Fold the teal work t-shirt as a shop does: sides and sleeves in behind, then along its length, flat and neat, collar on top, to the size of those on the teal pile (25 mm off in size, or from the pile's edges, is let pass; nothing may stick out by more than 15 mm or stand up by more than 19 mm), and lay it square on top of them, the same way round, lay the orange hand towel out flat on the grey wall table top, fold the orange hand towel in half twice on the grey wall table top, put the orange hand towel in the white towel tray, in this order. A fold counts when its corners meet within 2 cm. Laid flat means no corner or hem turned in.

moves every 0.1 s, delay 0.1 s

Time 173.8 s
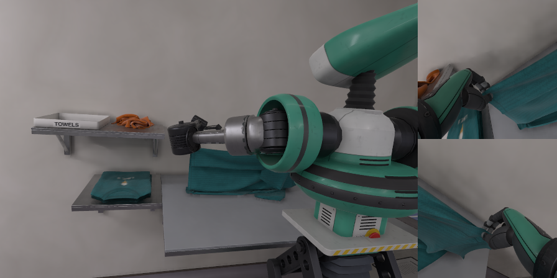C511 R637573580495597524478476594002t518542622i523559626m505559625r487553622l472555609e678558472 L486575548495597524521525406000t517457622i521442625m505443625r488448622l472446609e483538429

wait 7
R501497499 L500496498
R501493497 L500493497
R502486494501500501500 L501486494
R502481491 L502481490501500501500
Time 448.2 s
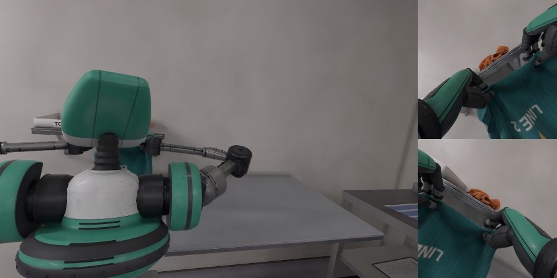C511 R427568514466568565480428566003t513543622i525559626m504563627r488557620l472554609e534562465 L389571504503569573502573431000t523454622i515439626m503446625r488451622l472448609e317561404

hold
hold
hold
R500500501 L500500501
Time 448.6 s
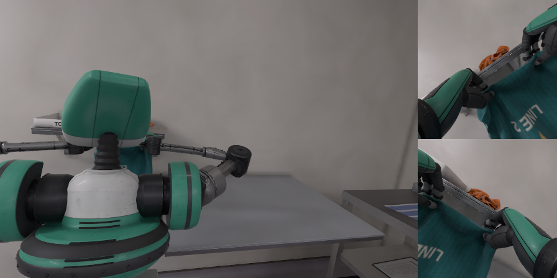C511 R427568514466568565480428566003t513543622i525559626m504563627r488557620l473554609e533562466 L388571504503568573502573431000t523454622i515439626m503446625r488451622l472448609e316561405

R499502503 L499502503
R498506505 L498506506
R497508508502500500500 L497508508501500500500
R497511511503500501500 L496511511503500500500
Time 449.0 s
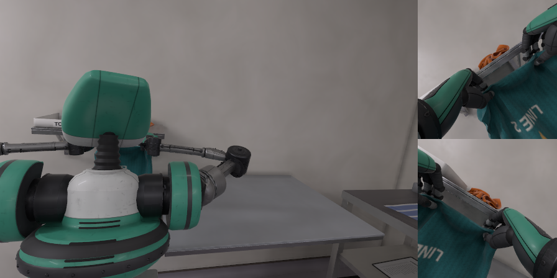C511 R426570515466568565480428566003t513543622i525559626m504563627r488557620l472554609e533563467 L388572506503568573502573431000t523454622i515439626m503446625r488451622l472448609e316561405

R496513514503500501500 L496513513503500500500
R496515517 L495515516502500500500
R495515518 L495514518
R495515519 L495514519
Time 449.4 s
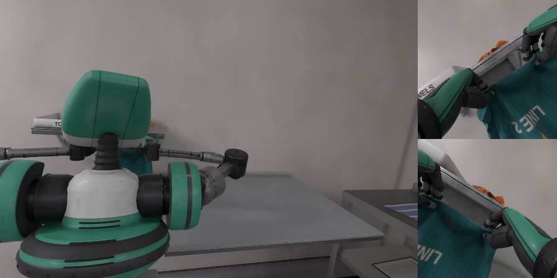C511 R424575522465566567481425564003t513543622i525559626m504563627r488557620l472554609e532566468 L386577512503566575502575434000t523454622i515439626m503446625r488451622l472448609e317564407

R495514519499500500500e494503505 L496514520499500500500e505501510
R496514520e495501504 L495514520
R496513520498500500500e492503505 L496512520498499500500
R496513519498500499500e493504505 L496513519497499499500
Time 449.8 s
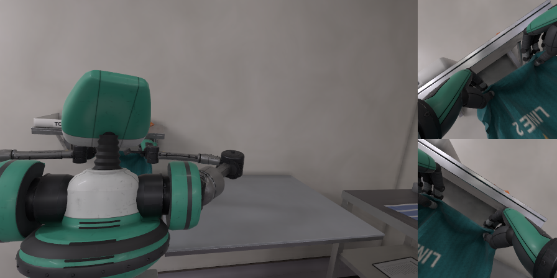C511 R422581530465567566481426565003t513543622i525559626m504563627r488557620l472554609e529568470 L384583520503567574502574433000t523454622i515439626m503446625r488451622l472448609e318566411

R496512519498500499500 L496512519497499499500
R496512518497500499500 L495512519497500499500
R496512518497500500500 L496512518497500499500
R496511517497500500500 L496511518497499499500
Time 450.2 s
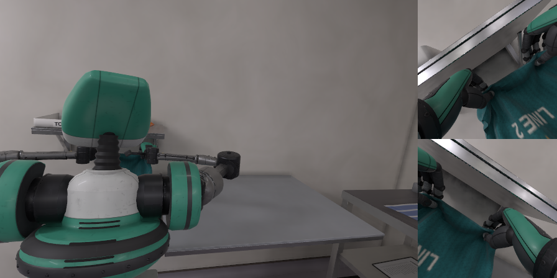C511 R420586538467570563480430568003t513543622i525559626m504563627r488557620l472554609e526569472 L382589528504571571503571429000t523454622i515439626m503446625r488451622l472448609e320567416

R496511518497500499500 L496511517497499500500
R496511517496500499500 L496511518497499500500
R496512517496500499500 L496512518496499499500
R496512517497500499500e489499505 L496511518496499499500
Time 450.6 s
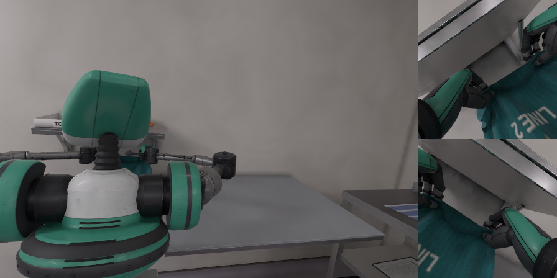C511 R418591545467574559479434572003t513543623i525559626m504563627r488557620l472554609e522571474 L380594535503574567505567426000t523454622i515439626m503446625r488451622l472448609e323568420

R496511517497500499500 L497511517496499499500
R496510517497500500500 L496511517497499500500e509498511
R496511517496500500500 L496512517496500499500
R497512517496500499500 L496511517496500499500
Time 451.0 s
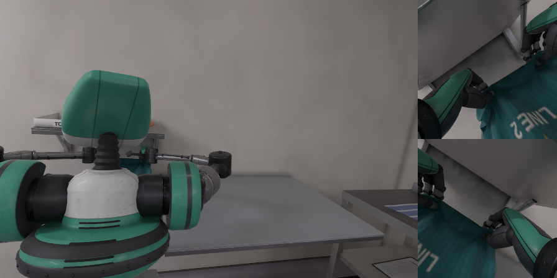C511 R416596552468577555478437575003t513543623i525558626m504563627r488557620l472554609e518571476 L378599542503578563506563422000t523454622i515439626m503446625r488451622l472448609e326568425

R497512517496500499500 L496512517496499499500
R496512517496500499500 L496512517496499499500
R496511517496500499500 L496511517496499499500
R496511516497500499500 L496511516497499499500
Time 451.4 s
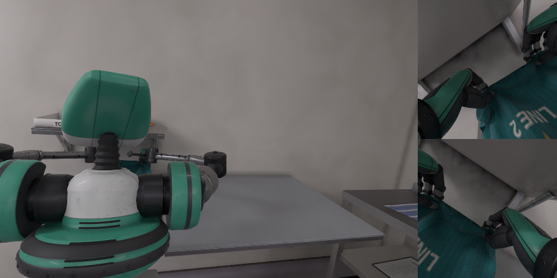C511 R415602559469581550477442578003t513543623i525558626m504563627r488557620l472554609e513572478 L376604549505581558508558419000t523454622i515440626m503446625r488451622l472448609e330568429

R496511516497500499500 L497511516497499500500
R496512516496500499500e485499504 L496512516496499499500
R497512517496500499500e484498504 L496511517496499499500
R497511516496500499500 L496512517496499499500
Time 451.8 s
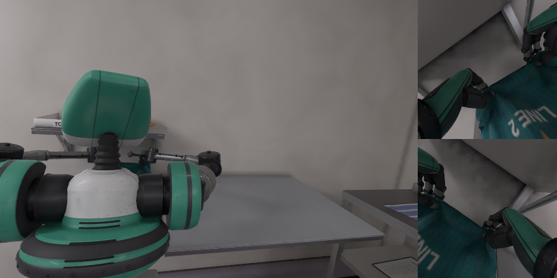C511 R413607565471584546476447582003t513543623i525558626m504563627r488557620l472554609e507573479 L374609555505584554509553416000t523454622i515440626m503446625r488451622l472448609e335569434

R496510516496500499500 L497512517496500499500e517497513
R496509516496500499500 L496511517496499499500
R496509517497500499500 L496508516496499499500
R497507515497500500500 L497507514496499500500
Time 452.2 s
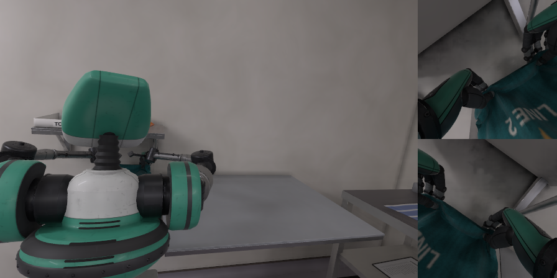C511 R411611572472587540475453584003t513543623i525558626m504563627r488557620l472554609e500573481 L373614562506587549511548413000t523454622i515440626m503446625r488451622l472448609e341569439

R497505512498500500500 L497504512497500500500
R498502508499500500500 L498502509
R499501505 L499501505
R500500503499500500500 L499501502500499500500
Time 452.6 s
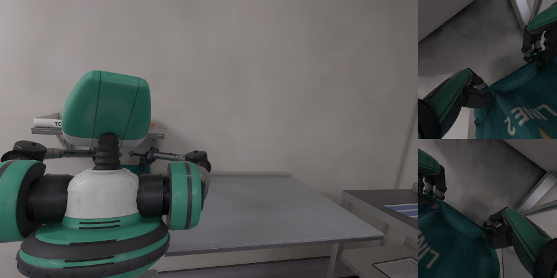C511 R410613576472588538474455586003t513543623i525558626m504563627r488557620l472554609e494574481 L372616566507589545511545411000t523454622i515440626m503446625r488451622l472448609e347569443

R500500501t506528485 L499499501
hold
hold
hold
hold
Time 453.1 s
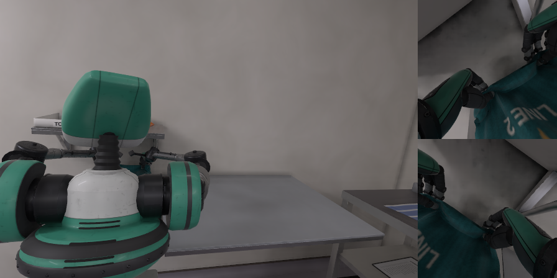C511 R410614577472589537474456586003t513543623i525558626m504563627r488557620l472554609e493574481 L372616567506589545512545411000t523454622i515440626m503446625r488451622l472448609e348569443

L500500500
R501500500
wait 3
R500498498500499499500 L500498498499500500500
R501497496 L501497496
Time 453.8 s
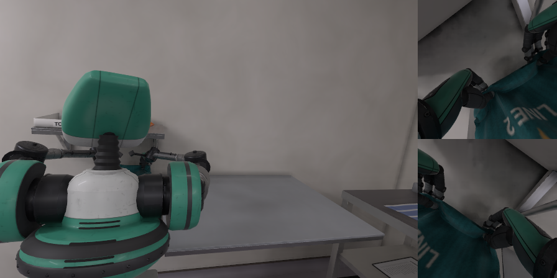C511 R410614577472589537474456586003t513543623i525558626m504563627r488557620l472554609e493574481 L372616567506589545512545411000t523454622i515440626m503446625r488451622l472448609e348569443

R502494491502500500500 L501494492501500500500
R503492487503500501500 L502492487503501501500
R504488482504500501500e521494497 L504488482505501501500
R505486479505500501500e523493496 L505485478506501501500
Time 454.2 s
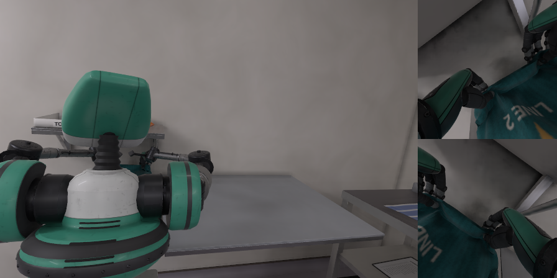C511 R411611573472588539474454585003t513543623i525558626m504563627r488557620l472554609e497573481 L372613563506588547510546412000t523454622i515440626m503446625r488451622l472448609e344568441

R505484476506501501500 L505484476506501501500
R505485475506501502500 L505484476506501501500
R505484476506500502500 L506484476506501501500e481497483
R506484476505500502500 L505484476506501501500
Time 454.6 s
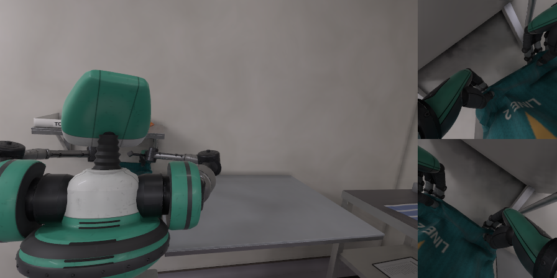C511 R413605564470583547476446580003t513543623i525558626m504563627r488557620l472554609e506571479 L375607554505584555509554416000t523454622i515440626m503446625r488451622l472448609e335568434

R506483476505500501500 L505482476506501501500
R506483475505500501500 L505482475505501501500
R505482476505500501500e516496494 L506483475505501501500
R505483476505500501500e517494493 L506483476505501501500
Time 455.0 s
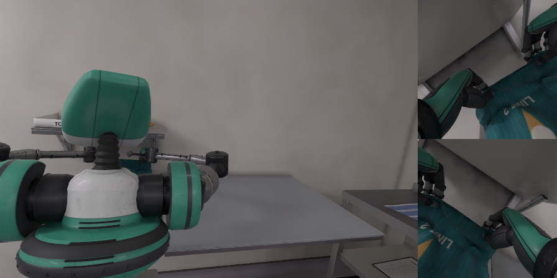C511 R416598554469579553477439576003t513543623i525558626m504563627r488557620l472554609e514571477 L377600544504579561507561421000t523454622i515439626m503446625r488451622l472448609e329567427

R505483476505500501500e516495493 L505483476505501501500
R506483475505500501500e515497493 L505482475505501501500
R506482475505500501500e514497493 L505482474505501501500
R506482474505500501500e513497493 L506483474505501501500
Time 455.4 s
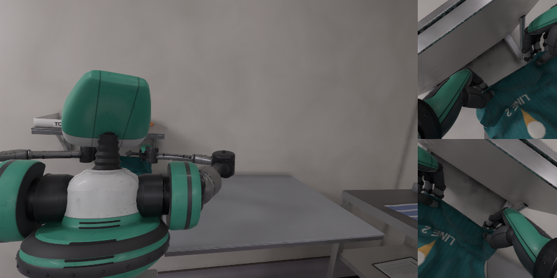C511 R418591545468574559478433571003t513543622i525558626m504563627r488557620l472554609e521570475 L380593535504574567505567426000t523454622i515439626m503446625r488451622l472448609e324567421

R506482474505500501500e513497493 L506483474505501501500t497476487
R506483474505500502500e512497493 L506483474505501501500
R506483474504500501500e511496493 L506482473504501500500
R506481473503500501500e510495493 L506481473504500500500
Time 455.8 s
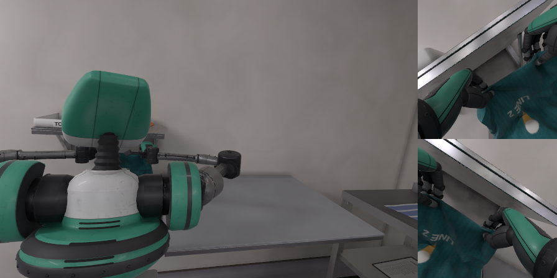C511 R421584534466569564480428566003t513543622i525558626m504563627r488557620l472554609e526568472 L382586524503569572503572431000t523454622i515439626m503446625r488451622l472448609e320566415

R507480472503500501500e511493492 L506480472503500501500
R506480471 L506480472502500501500
R506478473 L506478472
R506479474 L506480474e496489487
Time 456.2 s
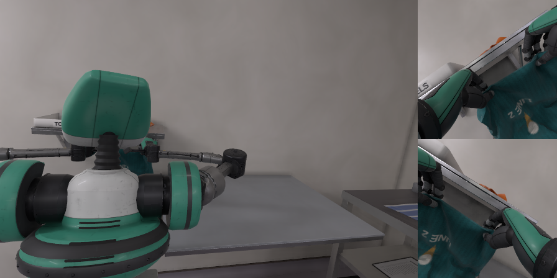C511 R424576523465566567481425564003t513543622i525558626m504563627r488557620l472554609e531566469 L385578513503566575502575434000t523453622i515439626m503446625r488451622l472448609e317564409

R505481479499500499500 L505481478499500500500
R504483483498500499500 L504484483498500500500
R503489489 L503489488497500500500
R501493493 L502493493
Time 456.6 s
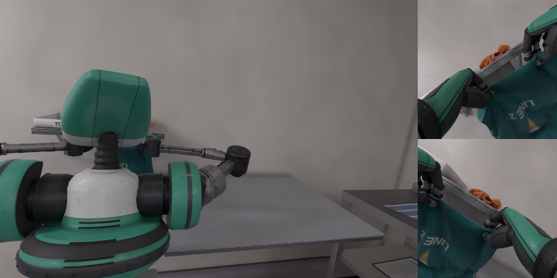C511 R426569515466567566480427565003t513543622i525558626m504563627r488557620l472554609e533563467 L387571505503567574502574432000t523453622i515439626m503446625r488451622l472448609e316561404

R501497497499500500500
hold
hold
hold
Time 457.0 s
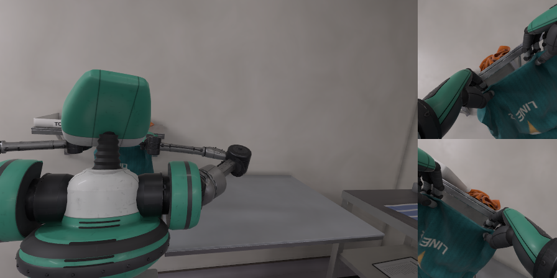C511 R426568514466568565480427566003t513543622i525558626m504563627r488557620l472554609e533562466 L388570504503569573502573431000t523453622i515439626m503446625r488451622l472448609e316560403

hold
B495500500
B482500499
B466500499
B455500498
B455500498
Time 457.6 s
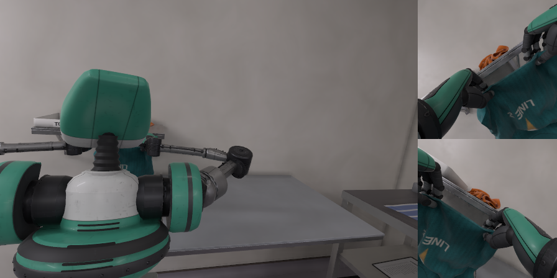C511 R428569509466569564480428566003t513543622i525558626m504563627r488557620l472554609e535562460 L389571499504569572502572431000t523453622i515439626m503446625r488451622l472448609e318560397

B464500498
B481500499
hold
hold
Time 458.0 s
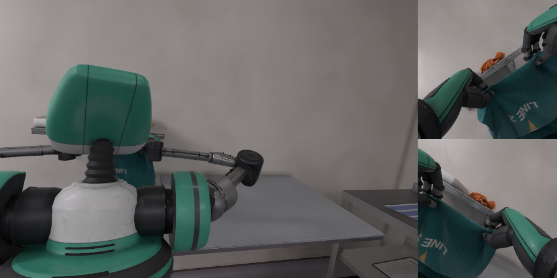C511 R433567492466567566481427565003t513543622i525558626m504563627r488557620l472554609e539562445 L394569482504568573502573432000t523453622i515439626m503446625r488451622l472448609e322560384

hold
hold
hold
hold
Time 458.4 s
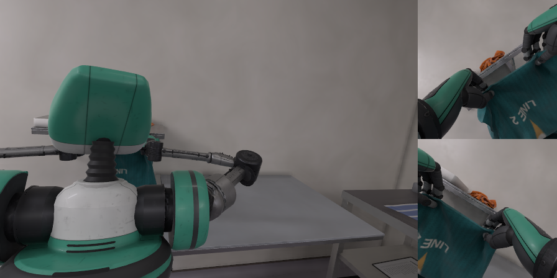C511 R432568494466568565481427566003t513543622i525558626m504563627r488557620l472554609e539562445 L394570484504569573502573431000t523453622i515439626m503446625r488451622l472448609e322560384

hold
hold
R500499499 L500499499
hold
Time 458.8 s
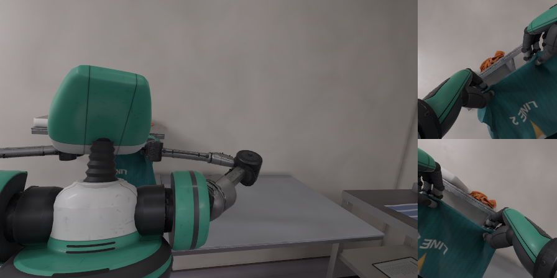C511 R432568494466568565481427566003t513543622i525558626m504563627r488557620l472554609e539562445 L394570484504569573502573431000t523453622i515439626m503446625r488451622l472448609e322560384

R500499499 L500499499
hold
R500499500499500500500 L500499500499500500500
R499495499497500499500 L498495499497500500500
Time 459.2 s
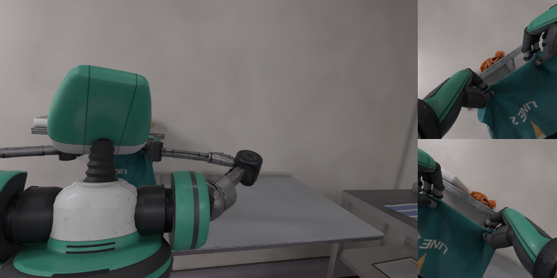C511 R432568493466568565481427566003t513543622i525558626m504563627r488557620l472554609e539562445 L394570484504568573502573431000t523453622i515439626m503446625r488451622l472448609e322560384

R497487497495501499500 L496489497495500499500
R493478494492500498500 L493480494492498498500
R490471491490500498500 L490472491490497497500
R489466490488499497500 L489465489488497497500
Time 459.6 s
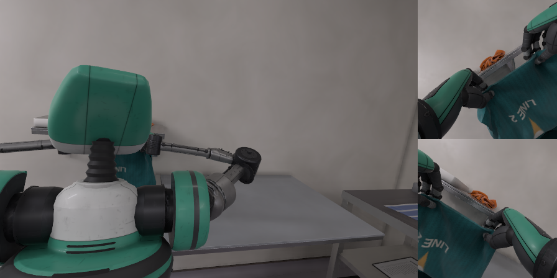C511 R431564492468573560480432571003t513543622i525558626m504563627r488557620l472554609e537558446 L392566483504573568503568427000t523454622i515439626m503446625r488451622l472448609e322557383

R488463489487499497500e480472502 L488463488487498496500
R488462489487498497500 L488462488486498496500e505480494
R488462489487499498500 L488463489487498496500
R489465489488499498500 L489465490488498496500m501508496
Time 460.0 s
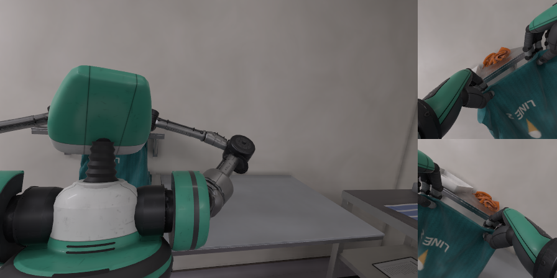C511 R427550488470584546476447581003t513543623i525558626m504563627r488557620l472554609e529548447 L388553478507584554510554416000t523454622i515439626m503446625r488451622l472448609e323551380

R490471491490498498500 L490471491489499497500
R493479494493498499500 L492479493492499498500
R496486497496499499500 L496486496495499498500
R499493498
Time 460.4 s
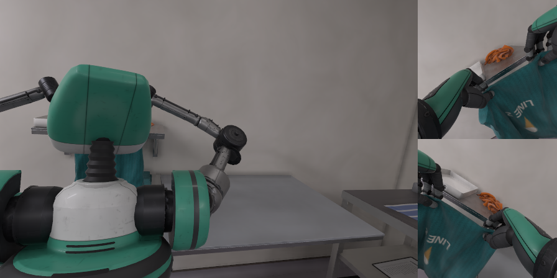C511 R423539483472590533473460587003t513543623i525558626m504563627r488557620l472554609e521541447 L384541474510590542513540410000t523454622i515440626m504447625r488451622l472448609e325545380

hold
hold
hold
hold
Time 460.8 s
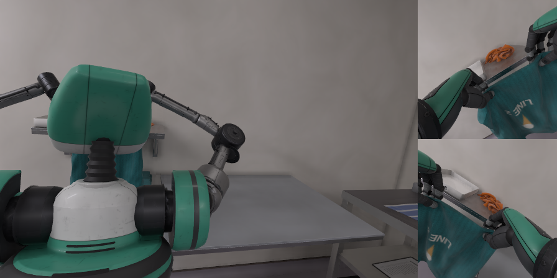C511 R423537483472591532472461588003t513543623i525558626m504563627r488557620l472554609e520540447 L384539473511591540514538409000t523454622i515440626m504447625r488451622l472448609e326545380

B500499500
R500500500499500500500 L500499499 B500495500
B500489500
B501482500
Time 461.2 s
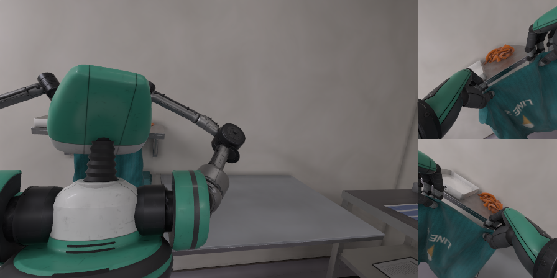C511 R423537483473591531472461588003t513543623i525558626m504563627r488557620l472554609e521540447 L384540473511591540515539409000t523454622i515440626m504447625r488451622l472448609e326545381

B501475499
R503499500 B501468499
B501461499
B501456499
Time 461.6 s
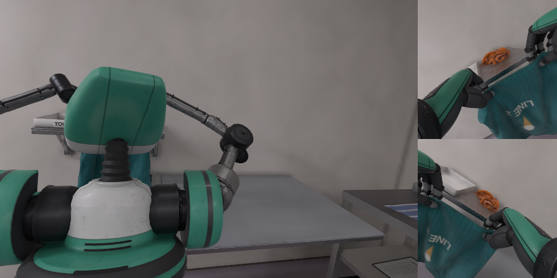C511 R432537486473591531473462588003t513543623i525558626m504563627r488557620l472554609e530540450 L393540476512591540514539409000t523454622i515440626m504447625r488451622l472448609e335545383

B501450499
B502445499
B502440499
B502437499
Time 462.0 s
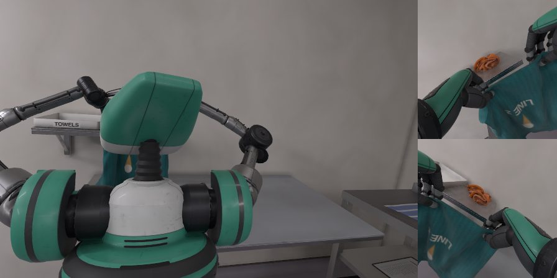C511 R451537491473591531473462588003t513543623i525558626m504563627r488557620l472554609e549540455 L412539481512591540514539409000t523454622i515440626m504447625r488451622l472448609e354545389

B502433499
B502430499
B502427499
B502426498
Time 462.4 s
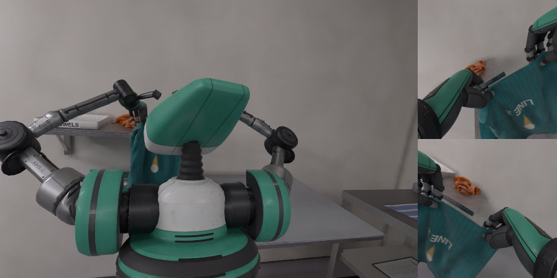C511 R477537498473591531473462588003t513543623i525558626m504563627r488557620l472554609e575540462 L438539489512591540514539409000t523454622i515440626m504447625r488451622l472448609e380545397

B502425498
B502426498
B502426499
B502428499
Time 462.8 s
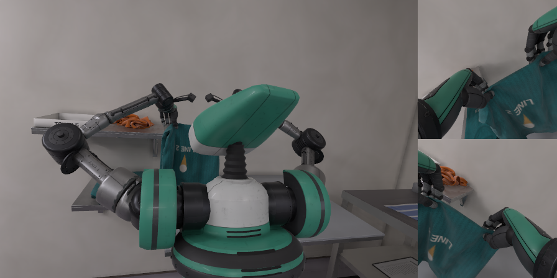C511 R507537506473591531474462588003t513543623i525558626m504563627r488557620l472554609e604540470 L468539497512591540513539409000t523454622i515440626m504447625r488451622l472448609e409545405

B502429499
B502432499
B502435499
B502439499
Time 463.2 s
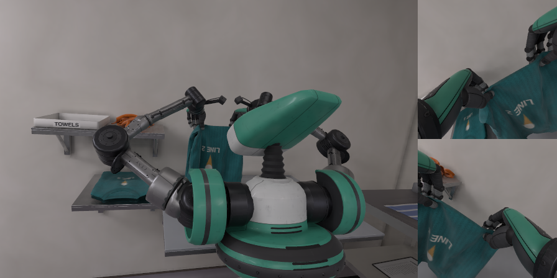C511 R536537514473591531474462589003t513543623i525558626m504563627r488557620l472554609e632540477 L497539505512591540513539409000t523454622i515440626m504447624r488451622l472448609e437545413

B502443499
B501448499
B501454499
B501460499
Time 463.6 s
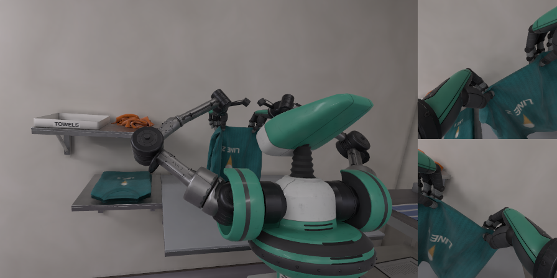C511 R559537520473591531474462589003t513543623i525558626m504563627r488557620l472554609e655540483 L520539511512591540513538409000t523454622i515440626m504447624r488451622l472448609e460545419

B501466499
B501472499
B501479499
B501486500
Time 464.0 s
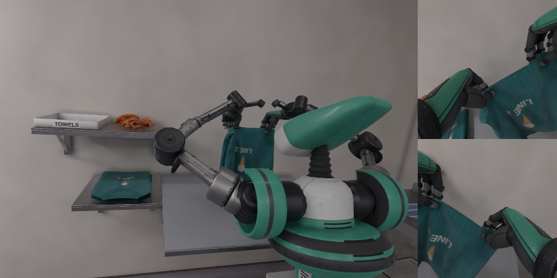C511 R573537524473591531474462589003t513543623i525558626m504563627r488557620l472554609e669540486 L534539515512591540513539409000t523454622i515440626m504447624r488451622l472448609e474545423

hold
hold
hold
hold
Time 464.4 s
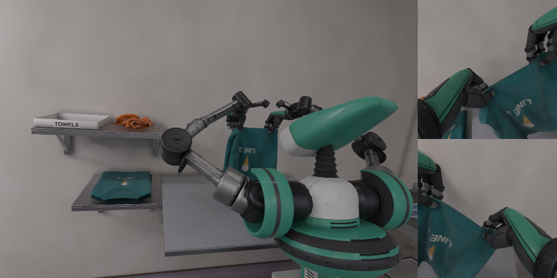C511 R576537525473591531474462589003t513543623i525558626m504563627r488557620l472554609e673540487 L537539516512591540513539409000t523454622i515440626m504447624r488451622l472448609e477545425

hold
hold
hold
hold
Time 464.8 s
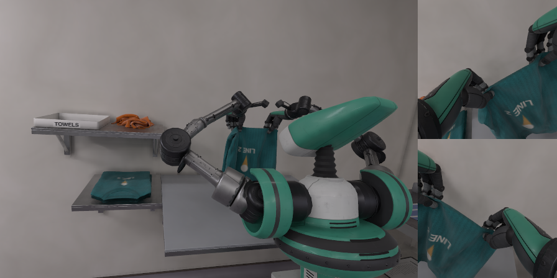C511 R576537525473591531474462589003t513543623i525558626m504563627r488557620l472554609e673540487 L537539516512591540513539409000t523454622i515440626m504447624r488451622l472448609e477545424

hold
hold
hold
hold
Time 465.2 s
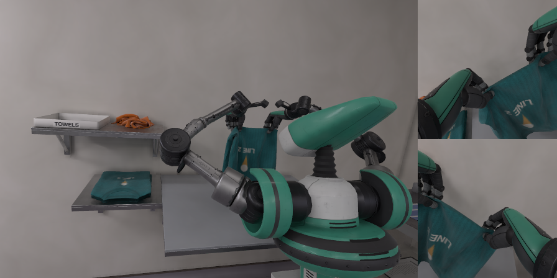C511 R576537525473591531474462589003t513543623i525558626m504563627r488557620l472554609e673540487 L537539516512591540513539409000t523454622i515440626m504447624r488451622l472448609e477545424

hold
hold
hold
hold
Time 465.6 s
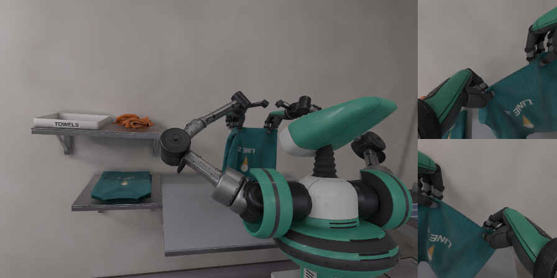C511 R576537525473591531474462589003t513543623i525558626m504563627r488557620l472554609e673540487 L537539516512591540513539409000t523454622i515440626m504447624r488451622l472448609e477545424

hold
hold
hold
hold
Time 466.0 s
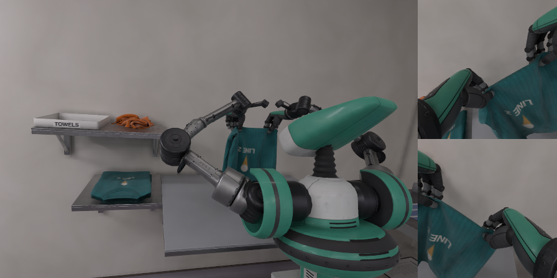C511 R576537525473591531474462589003t513543623i525558626m504563627r488557620l472554609e673540487 L537539516512591540513539409000t523454622i515440626m504447624r488451622l472448609e477545424

hold
hold
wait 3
R500500499499500501500 L500501498499500500500
R500502497497501502500 L500502497498501500500
